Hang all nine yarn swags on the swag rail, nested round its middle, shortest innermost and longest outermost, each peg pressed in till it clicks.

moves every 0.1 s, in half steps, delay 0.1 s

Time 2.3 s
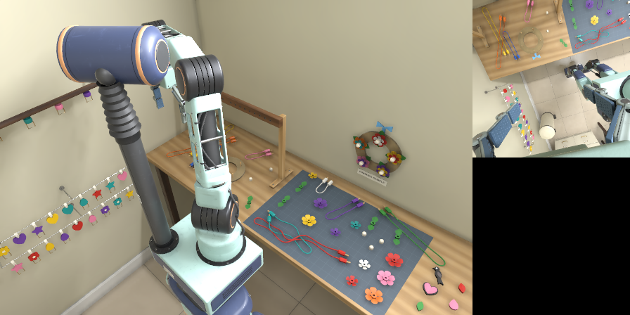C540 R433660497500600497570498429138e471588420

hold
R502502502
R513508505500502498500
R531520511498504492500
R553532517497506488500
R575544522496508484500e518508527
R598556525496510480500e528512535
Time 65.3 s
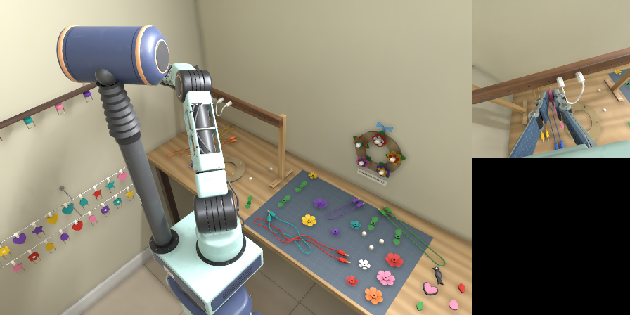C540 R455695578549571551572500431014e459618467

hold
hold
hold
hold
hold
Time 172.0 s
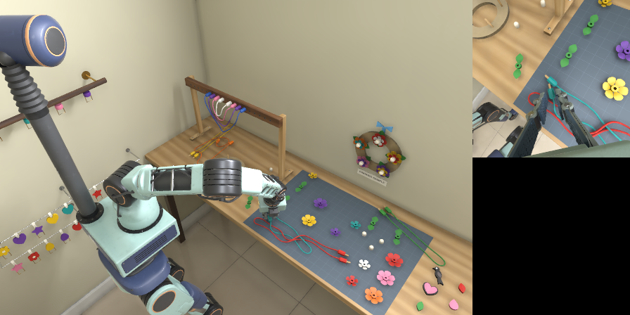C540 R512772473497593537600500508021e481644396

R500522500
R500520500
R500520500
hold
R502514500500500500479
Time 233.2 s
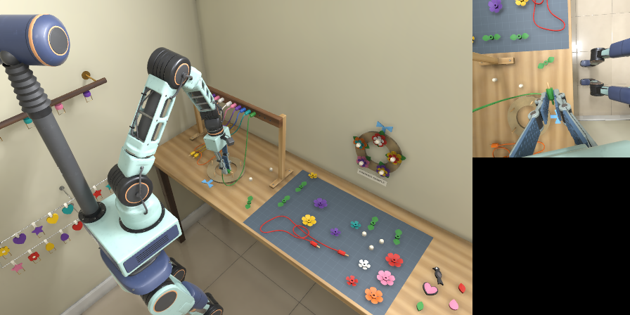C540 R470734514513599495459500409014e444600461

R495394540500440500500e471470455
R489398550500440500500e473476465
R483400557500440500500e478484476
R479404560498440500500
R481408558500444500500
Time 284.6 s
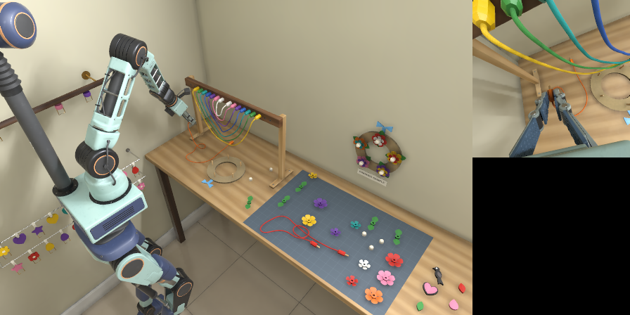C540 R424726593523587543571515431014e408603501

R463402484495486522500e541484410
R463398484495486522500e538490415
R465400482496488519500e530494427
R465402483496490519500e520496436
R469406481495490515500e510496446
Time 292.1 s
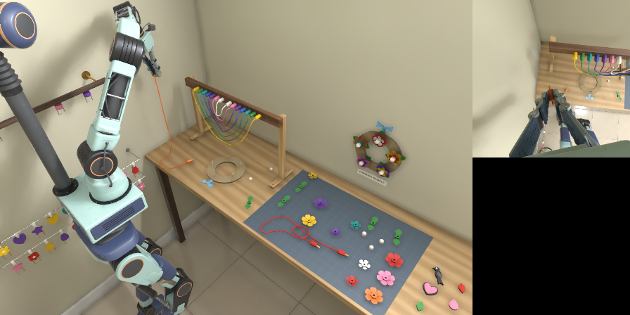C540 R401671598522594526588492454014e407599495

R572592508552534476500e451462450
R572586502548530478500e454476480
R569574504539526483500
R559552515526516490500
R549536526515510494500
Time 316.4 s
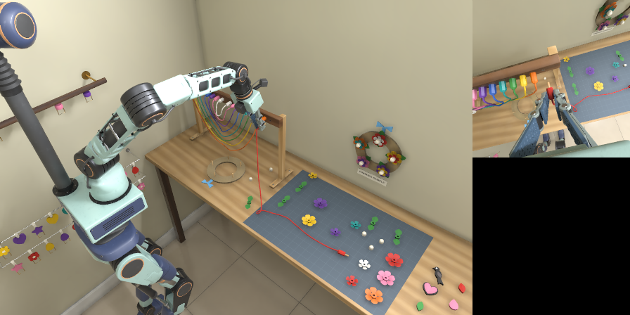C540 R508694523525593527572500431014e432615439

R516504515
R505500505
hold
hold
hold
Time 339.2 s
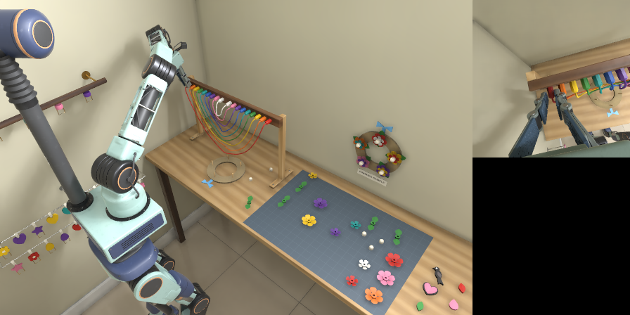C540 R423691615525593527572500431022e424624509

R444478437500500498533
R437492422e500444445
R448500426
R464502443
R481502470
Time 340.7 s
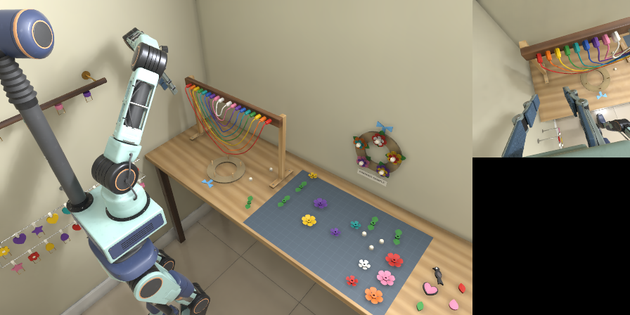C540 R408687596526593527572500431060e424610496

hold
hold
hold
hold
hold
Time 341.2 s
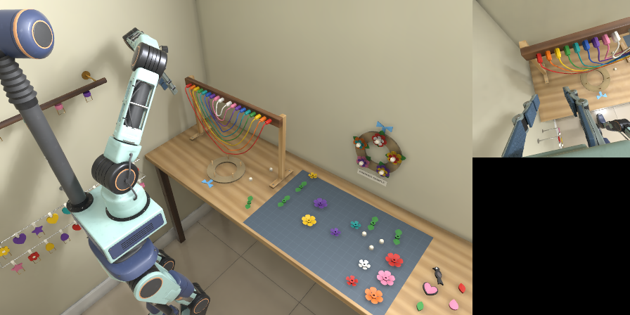C540 R408687596526593527572500431060e424610496

done
